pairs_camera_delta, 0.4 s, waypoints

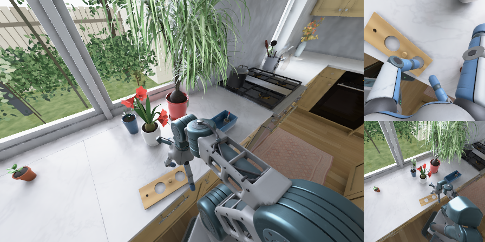R -11 191 567, -9 65 75, 90 -28 35, 37, tips 0 -28 157, 124 0 138, 0 28 158, -124 0 138. Base. Head 30 43. Camera 1555, 0 -73 -69

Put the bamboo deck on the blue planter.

position x=-48 y=+55 z=-3 rotation rx=-16.3 ry=+16.1 rz=+4.9 grip=-1 index index_x=+0 index_y=+0 index_z=+0 middle middle_x=+0 middle_y=+0 middle_z=+0 ring ring_x=+0 ring_y=+0 ring_z=+0 | base forward=+0 left=+0 turn_left=+0.0
